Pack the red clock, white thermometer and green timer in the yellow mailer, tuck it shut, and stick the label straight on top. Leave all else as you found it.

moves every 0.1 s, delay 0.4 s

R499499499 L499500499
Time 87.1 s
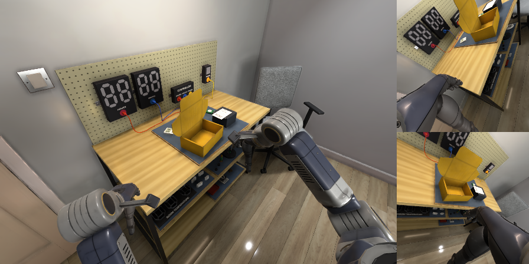C537 R541607355500600500481500598096t515488623i521606624m504606625r487607622l472604602e597603294 L452624314500600500519500402096t515512623i521394624m504394625r487393622l472396602e490624245 E489537

hold
L499498500
L498497501502500499500
L497496502503499499500e497501504
L496494504503499499500e495502506
L495492505503499499500e495501508
L494491506504499498500e494501509
L493490507505499498500e493502510
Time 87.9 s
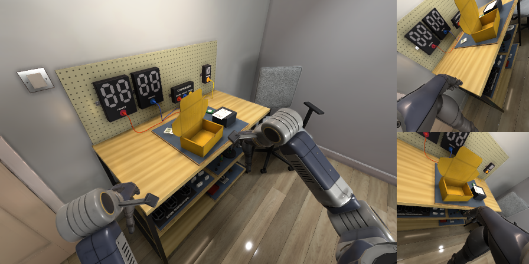C537 R541607355500600500481500598096t515488623i521606624m504606625r487607622l472604602e597603294 L451623315501600502520502402096t515512623i521394624m504394625r487393622l472396602e489624245 E489537

L492488508506499498500e492502512
L491486509507498498500e491502513
L490485510507498498500e489502513
L489484510507499498500e487502514
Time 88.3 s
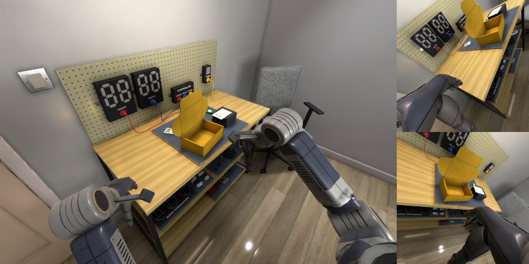C537 R541607355500600500481500598096t515488623i521606624m504606625r487607622l472604602e597603294 L449619319503600509521508403096t515512623i521394624m504394625r487393622l472396602e487625249 E489537

L488483509508499499500e485502514
L487482508508499499500e483503514
L486481508509499499500e481503514
L485480507509499499500e480503513
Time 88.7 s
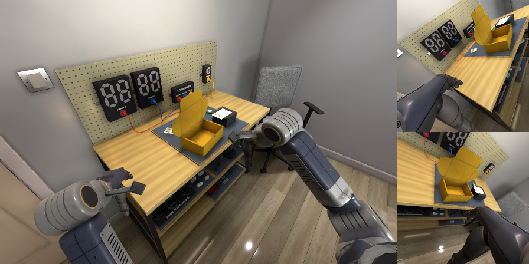C537 R541607355500600500481500598096t515488623i521606624m504606625r487607622l472604602e597603294 L445612324506598519524517404096t515512623i521394624m504394625r487393622l472396602e482625256 E489537

L485480506508499499500e478502513
L485481505508499499500e475502512
L484482504508500500500e474503510
L484482502507501501500e473503508
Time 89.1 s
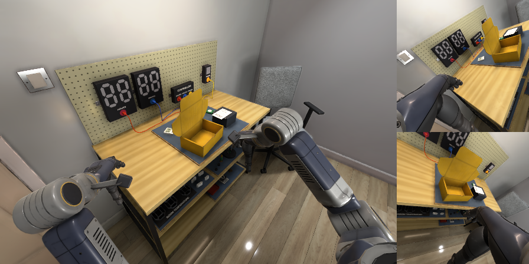C537 R541607355500600500481500598096t515488623i521606624m504606625r487607622l472604602e597603294 L440604328506595530525528407096t515512623i521394624m504394625r487393622l472396602e474626262 E489537

L485483500506501501500e471503506
L485485499506501501500e470503504
L485487498505501501500e470504502
L486489496504501501500e470503499
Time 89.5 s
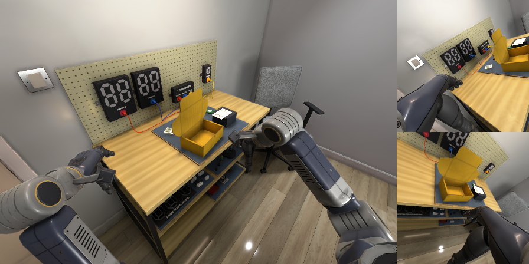C537 R541607355500600500481500598096t515488623i521606624m504606625r487607622l472604602e597603294 L433596331506591540525538411096t515512623i521394624m504394625r487393622l472396602e463628267 E489537

L487491495503502501500e469504497
L488494493503502501500e469503494
L487497491501502501500e470503491
L486499490500501502500e471502489
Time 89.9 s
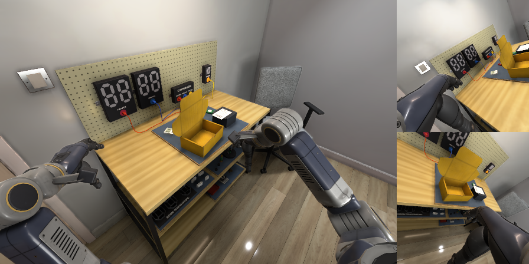C537 R541607355500600500481500598096t515488623i521606624m504606625r487607622l472604602e597603294 L427590330505588547523545413096t515512623i521394624m504394625r487393622l472396602e450629268 E489537

L485501488498501503500e472501487
L483504486497501503500e473501485
L481507485496500504500e475501483
L480509483495499505500e476502481
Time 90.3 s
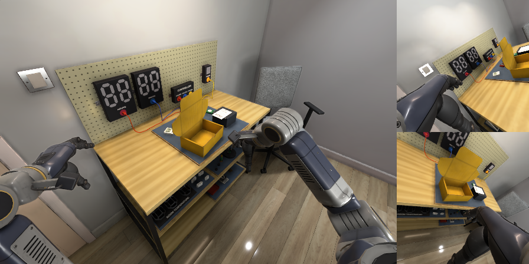C537 R541607355500600500481500598096t515488623i521606624m504606625r487607622l472604602e597603294 L421589327504588548520547414096t515512623i521394624m504394625r487393622l472396602e436630264 E489537

L480510482495499505500e478501480
L481511480494499504500e480501479
L481512479493500504500e482500478
L482513479493500503500e484499476
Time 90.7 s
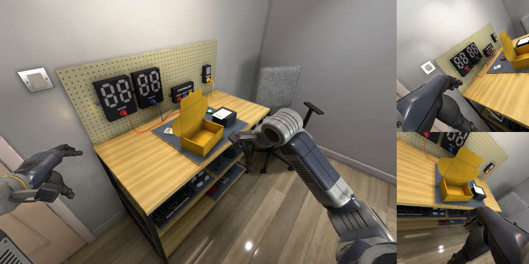C537 R541607355500600500481500598096t515488623i521606624m504606625r487607622l472604602e597603294 L412593320497591542516542411096t515512623i521394624m504394625r487393622l472396602e425630257 E489537

L484514478493499502500e487500475
L485514477493499502500e489500476
L487514477493499502500e491500476
L489514477492499501500e493499476
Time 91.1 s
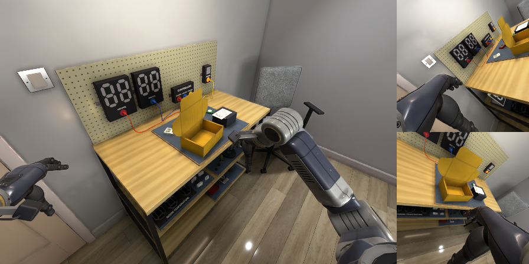C537 R541607355500600500481500598096t515488623i521606624m504606625r487607622l472604602e597603294 L405598312493594533515534407096t515512623i521394624m504394625r487393622l472396602e417630247 E489537

L490514477493499500500e496498477
L491513478493499499500e497500478
L494513478494499498500e498499479
L495512479494500498500e500499479
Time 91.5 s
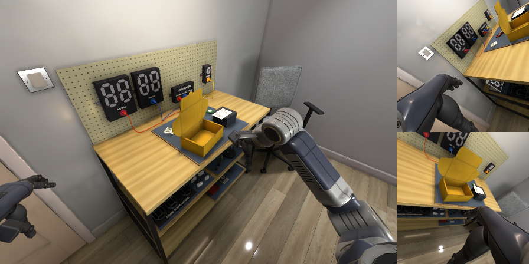C537 R541607355500600500481500598096t515488623i521606624m504606625r487607622l472604602e597603294 L399604302490597523516524404096t515512623i521394624m504394625r487393622l472396602e414631236 E489537

L496511480495500498500e501499481
L497510481495499498500e502500483
L498510482495499498500e502500484
L499509483496500498500e503499485
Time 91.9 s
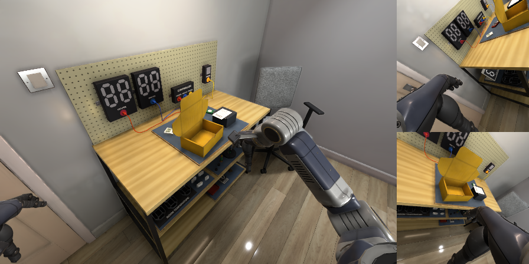C537 R541607355500600500481500598096t515488623i521606624m504606625r487607622l472604602e597603294 L396610293492599513517514403096t515512623i521394624m504394625r487393622l472396602e413631226 E489537

L500508484496500498500e503500486
L500507486497500498500e503499488
L500506488497499498500e503499489
L501505489498499498500e503500491
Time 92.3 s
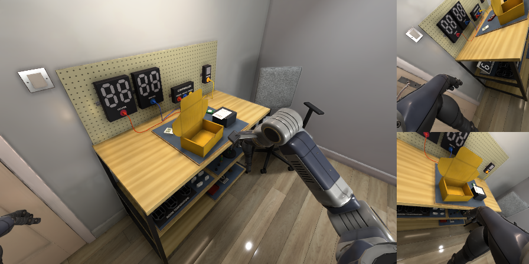C537 R541607355500600500481500598096t515488623i521606624m504606625r487607622l472604602e597603294 L395615285495600506518507402096t515512623i521394624m504394625r487393622l472396602e415631219 E489537

L501504491498500498500e503500493
L501504492e503499494
L501503494499500499500e502500495
L501502496e501500497
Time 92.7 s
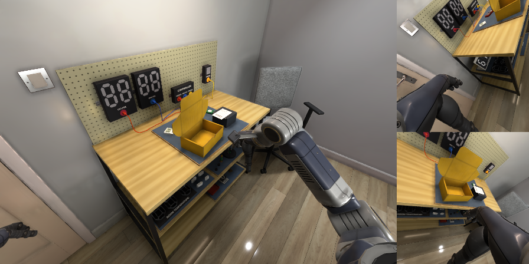C537 R541607355500600500481500598096t515488623i521606624m504606625r487607622l472604602e597603294 L395618279498600502519502402096t515512623i521394624m504394625r487393622l472396602e417630214 E489537

L500500497e500499499
hold
hold
hold
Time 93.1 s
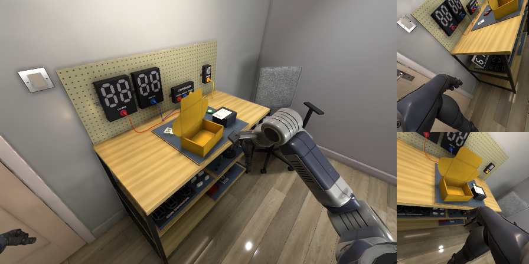C537 R541607355500600500481500598096t515488623i521606624m504606625r487607622l472604602e597603294 L396619277500600500519500402096t515512623i521394624m504394625r487393622l472396602e418631212 E489537

hold
hold
L501500498
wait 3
B500499500
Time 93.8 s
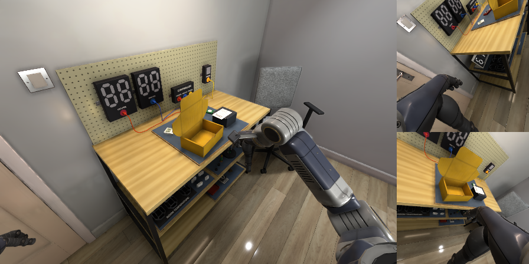C537 R541607355500600500481500598096t515488623i521606624m504606625r487607622l472604602e597603294 L396619276500600500519500402096t515512623i521394624m504394625r487393622l472396602e418631212 E489537

B502496502
B506491505
L501499500 B509486508
B512481511
B515475514
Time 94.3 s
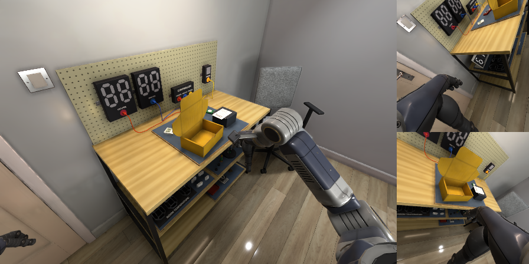C537 R541607355500600500481500598096t515488623i521606624m504606625r487607622l472604602e597603295 L396620277500600500519500402096t515512623i521394624m504394625r487393622l472396602e419631212 E489537

R502500499 B519470516
B522466519
B524463521
B526459524
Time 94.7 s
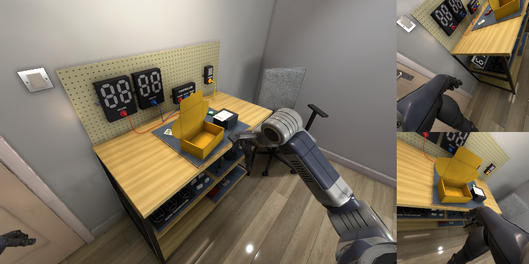C537 R541607355500600500481500598096t515488623i521606624m504606625r487607622l472604602e598603295 L396620277500600500519500402096t515512623i521394624m504394625r487393622l472396602e419631212 E489537

B529455526
B532451528
B533448529
B535446530
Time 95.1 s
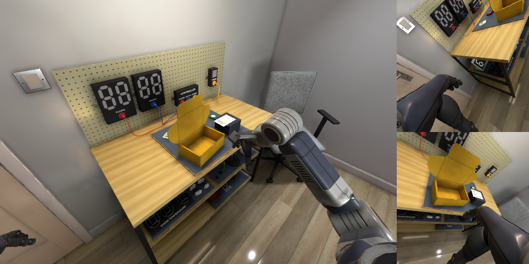C537 R541607355500600500481500598096t515488623i521606624m504606625r487607622l472604602e596603292 L396619277500600500519500402096t515512623i521394624m504394625r487393622l472396602e416631211 E489537

B536444531
B538442533
B539440534
B539440534
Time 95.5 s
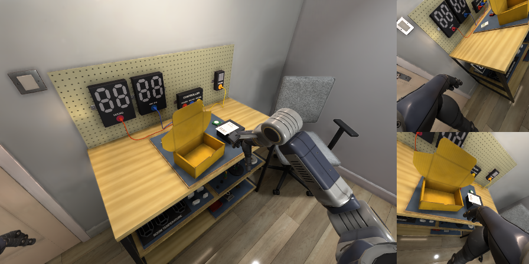C537 R541607355500600500481500598096t515488623i521606624m504606625r487607622l472604602e597603295 L396619277500600500519500402096t515512623i521394624m504394625r487393622l472396602e418631212 E489537

B539439534
B540439535
B540440535
B539441534
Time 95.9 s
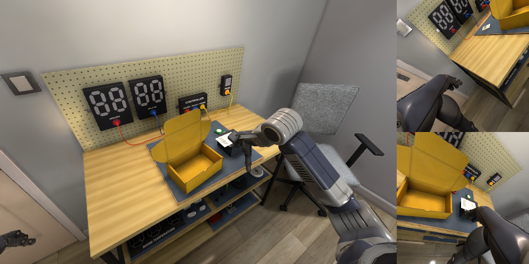C537 R541607355500600500481500598096t515488623i521606624m504606625r487607622l472604602e595603290 L396619276500600500519500402096t515512623i521394624m504394625r487393622l472396602e415631210 E489537

B537442533
B536444532
B535446530
B534448529
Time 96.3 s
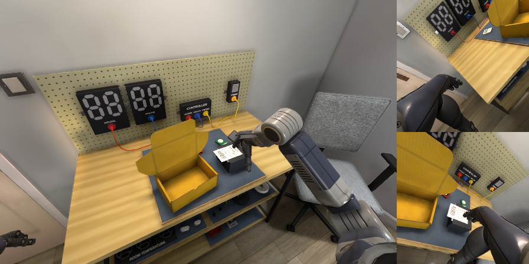C537 R541607355500600500481500598096t515488623i521606624m504606625r487607622l472604602e597603294 L396619276499600500519500402096t515512623i521394624m504394625r487393622l472396602e418631212 E489537

B532451528
B529454526
B526458523
L499500498500500499500 B524462521
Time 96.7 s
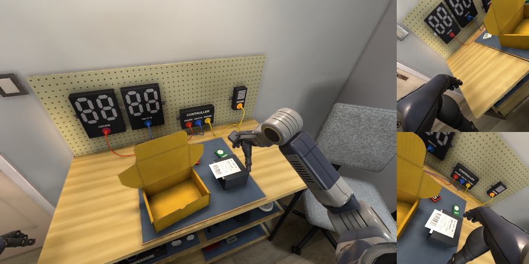C537 R541607355500600500481500598096t515488623i521606624m504606625r487607622l472604602e595603291 L396619276499600500519500402096t515512623i521394624m504394625r487393622l472396602e416631210 E489537

B522467519
B518471517
B515475514
B512480511
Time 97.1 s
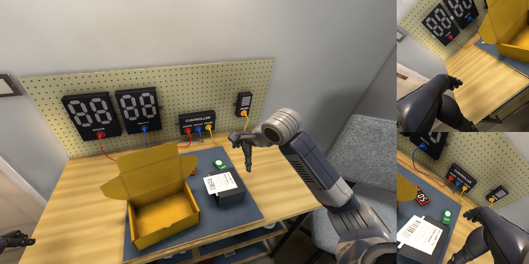C537 R541607355500600500481500598096t515488623i521606624m504606625r487607622l472604602e596603294 L396619276500600500519500402096t515512623i521394624m504394625r487393622l472396602e418631211 E489537

B509485508
L499500498 B506491505
L499500498500500500500 B503496502
hold
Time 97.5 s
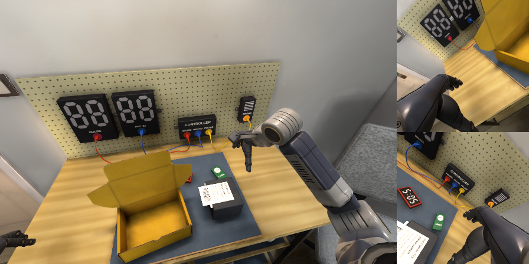C537 R541607355500600500481500598096t515488623i521606624m504606625r487607622l472604602e596603293 L396619276500600500519500402096t515512623i521394624m504394625r487393622l472396602e417631211 E489537

hold
hold
hold
hold
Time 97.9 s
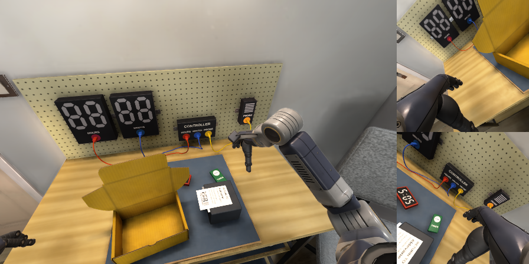C537 R541607355500600500481500598096t515488623i521606624m504606625r487607622l472604602e597603294 L396619276500600500519500402096t515512623i521394624m504394625r487393622l472396602e418630211 E489537

E506504
E527518
E557539
E581556
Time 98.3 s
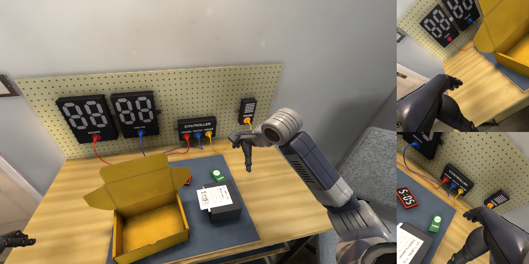C537 R541607355500600500481500598096t515488623i521606624m504606625r487607622l472604602e597603294 L396619276500600500519500402096t515512623i521394624m504394625r487393622l472396602e418630212 E489537

E588561
E571549
hold
hold
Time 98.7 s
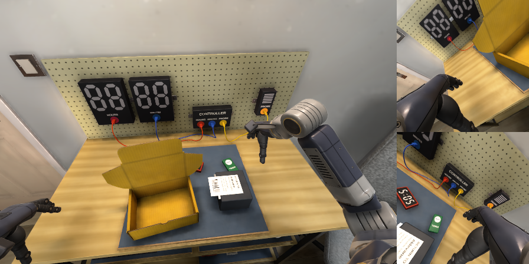C544 R564604346500600500500500600096t515488623i521606624m504606625r487607622l472604602e608601276 L407617297500600500500500400096t515512623i521394624m504394625r487393622l472396602e416628229 E500545

hold
hold
hold
hold
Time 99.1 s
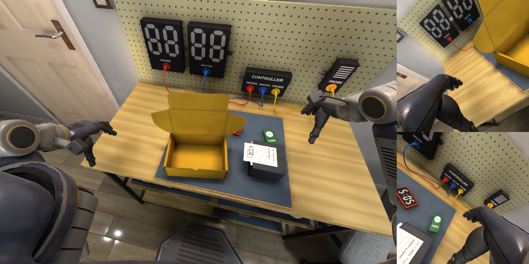C554 R591601330500600500524500597096t515488623i521606624m504606625r487607622l472604602e616597251 L426613320500600500476500403096t515512623i521394624m504394625r487393622l472396602e419624252 E514554

hold
R512499496
R525499492
R537500489
R543500488
R537500490e504499481
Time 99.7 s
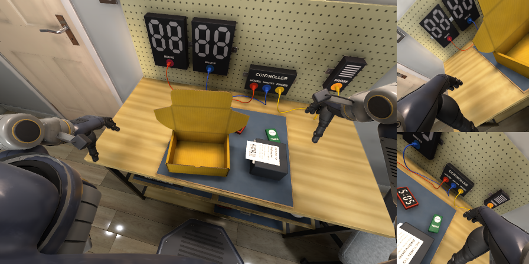C554 R593601329500600500525500597096t515488623i521606624m504606625r487607622l472604602e617598250 L427613320500600500475500403096t515512623i521394624m504394625r487393622l472396602e419624252 E514554

R526499493
R513499495
R503499498
hold
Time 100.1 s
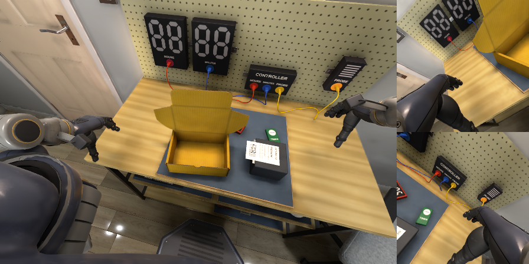C554 R609601325500600500525500597096t515488623i521606624m504606625r487607622l472604602e618599241 L427613320500600500475500403096t515512623i521394624m504394625r487393622l472396602e419624252 E514554

hold
hold
hold
R499499498
hold
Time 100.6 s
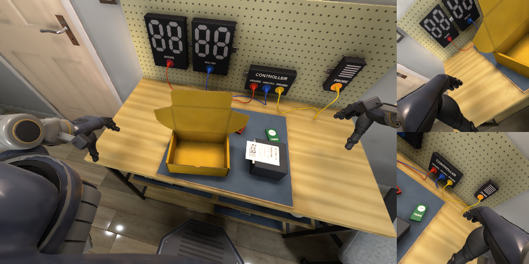C554 R613601324500600500525500597096t515488623i521606624m504606625r487607622l472604602e618598239 L427613320500600500475500403096t515512623i521394624m504394625r487393622l472396602e419624252 E514554

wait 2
B499499502
B498496508
B496492517
B493487527
B491482536
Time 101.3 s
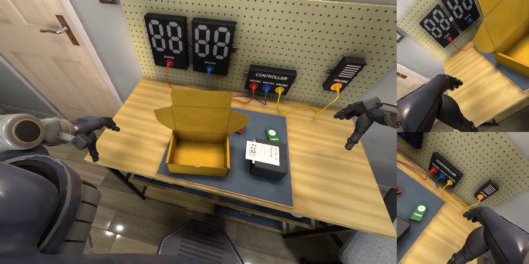C554 R613601324500600500525500597096t515488623i521606624m504606625r487607622l472604602e618598239 L427613320500600500475500403096t515512623i521394624m504394625r487393622l472396602e419624252 E514554

B489478543
B487475550
B486472558
B485469564
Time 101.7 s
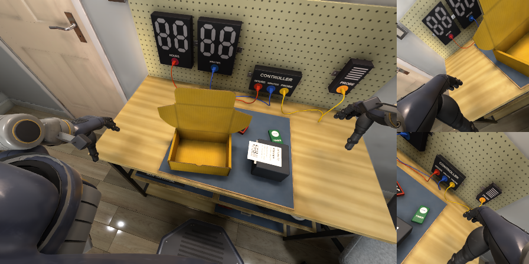C554 R613601324500600500525500597096t515488623i521606624m504606625r487607622l472604602e619598240 L427614320500600500475500403096t515512623i521394624m504394625r487393622l472396602e420624250 E514554

B484466569
B482463573
B482461577
B482461579
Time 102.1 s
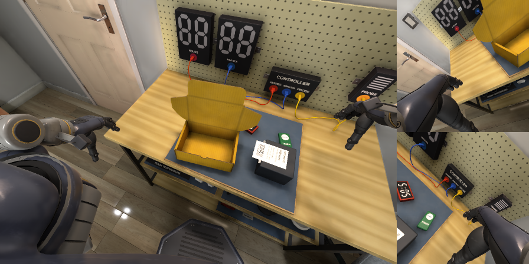C554 R613601324500600500525500597096t515488623i521606624m504606625r487607622l472604602e618598239 L427613320500600500475500403096t515512623i521394624m504394625r487393622l472396602e419624252 E514554

B482460580
B481460580
B481460579
B482462577
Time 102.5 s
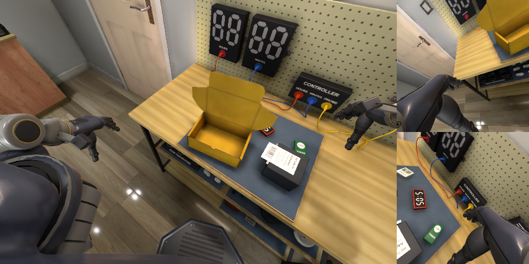C554 R613601324500600500525500597096t515488623i521606624m504606625r487607622l472604602e618598240 L427613321500600500475500403096t515512623i521394624m504394625r487393622l472396602e419625253 E514554

B483463575
B483465571
B484467566
B486470560
